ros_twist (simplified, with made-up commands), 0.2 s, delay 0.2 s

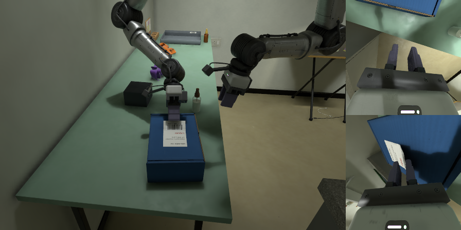R 293 -29 920, 52 50 -69, -50 -48 -72, 14. L 179 98 992, 15 -16 -97, -72 -70 0, 26. Base. Camera 766 390 1355, -62 -55 -56, -67 74 1

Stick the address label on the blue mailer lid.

right_twist: {linear: {x: -0.049, y: -0.046, z: 0.015}, angular: {x: 0.00, y: 0.00, z: 0.00}}
right_gripper: {position: 0.014}
left_twist: {linear: {x: 0.000, y: 0.000, z: 0.000}, angular: {x: 0.00, y: 0.00, z: 0.00}}
left_gripper: {position: 0.026}
cmd_vel: {linear: {x: 0.000, y: 0.000}, angular: {z: 0.00}}
